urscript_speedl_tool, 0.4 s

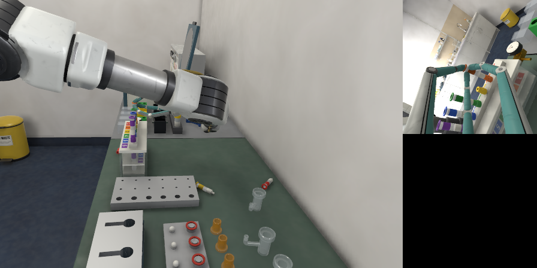R -226 331 969, -97 16 17, 16 99 -4, 12, tips 0 -17 199, 10 -3 196, -10 -4 197. Base. Camera 541, 3 40 91, 100 -8 0

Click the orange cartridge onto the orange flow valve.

speedl(in_tool([0.001, 0.001, 0.000, 0.00, 0.00, 0.00]), a=5)
rq_move(249)
set_thumb([0.000, -0.065, 0.023])
set_index([0.064, 0.015, 0.025])
set_middle([-0.067, 0.015, 0.028])
set_base([0.000, 0.000, 0.000])
